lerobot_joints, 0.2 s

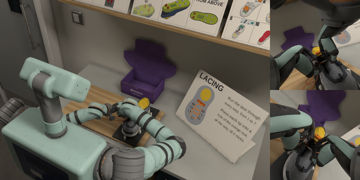R joints 56 25 -64 96 54 -95 110, 490 -2 99, 0 13 -99, 100 -4 -1, 0, tips 15 33 90, 18 44 92, 5 38 53. L joints 21 22 -36 107 16 -55 74, 496 37 110, 33 -48 -82, -93 0 -37, 4, tips 15 -28 91, 15 -52 92, 6 -37 62. Torso joints 358. Base. Camera -366 -492 1150, 66 37 -65, 49 -87 0
{"right_j1.pos": 56.1, "right_j2.pos": 25.4, "right_j3.pos": -63.9, "right_j4.pos": 95.6, "right_j5.pos": 53.5, "right_j6.pos": -94.6, "right_j7.pos": 109.9, "right_grip.pos": 0, "right_thumb_x.pos": 14.8, "right_thumb_y.pos": 33.1, "right_thumb_z.pos": 90.0, "right_index_x.pos": 17.6, "right_index_y.pos": 44.0, "right_index_z.pos": 91.9, "right_middle_x.pos": 5.3, "right_middle_y.pos": 37.7, "right_middle_z.pos": 52.8, "left_j1.pos": 20.7, "left_j2.pos": 21.9, "left_j3.pos": -36.1, "left_j4.pos": 106.6, "left_j5.pos": 16.0, "left_j6.pos": -54.9, "left_j7.pos": 74.2, "left_grip.pos": 5, "left_thumb_x.pos": 15.0, "left_thumb_y.pos": -27.8, "left_thumb_z.pos": 90.6, "left_index_x.pos": 14.9, "left_index_y.pos": -51.8, "left_index_z.pos": 92.0, "left_middle_x.pos": 5.6, "left_middle_y.pos": -36.7, "left_middle_z.pos": 62.0, "t1.pos": 358.2, "forward.pos": 0.0, "left.pos": 0.0, "turn_left.pos": 0.0}

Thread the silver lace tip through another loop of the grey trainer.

{"right_j1.pos": 57.4, "right_j2.pos": 26.8, "right_j3.pos": -63.1, "right_j4.pos": 96.3, "right_j5.pos": 58.1, "right_j6.pos": -99.3, "right_j7.pos": 109.1, "right_grip.pos": 0, "right_thumb_x.pos": 15.1, "right_thumb_y.pos": 35.8, "right_thumb_z.pos": 88.7, "right_index_x.pos": 16.7, "right_index_y.pos": 40.8, "right_index_z.pos": 90.1, "right_middle_x.pos": 5.3, "right_middle_y.pos": 37.7, "right_middle_z.pos": 54.3, "left_j1.pos": 21.7, "left_j2.pos": 20.7, "left_j3.pos": -35.8, "left_j4.pos": 106.9, "left_j5.pos": 16.9, "left_j6.pos": -57.0, "left_j7.pos": 74.6, "left_grip.pos": 4, "left_thumb_x.pos": 14.7, "left_thumb_y.pos": -27.2, "left_thumb_z.pos": 90.6, "left_index_x.pos": 14.9, "left_index_y.pos": -51.5, "left_index_z.pos": 91.9, "left_middle_x.pos": 5.6, "left_middle_y.pos": -36.8, "left_middle_z.pos": 61.4, "t1.pos": 358.3, "forward.pos": 0.0, "left.pos": -0.1, "turn_left.pos": 0.0}
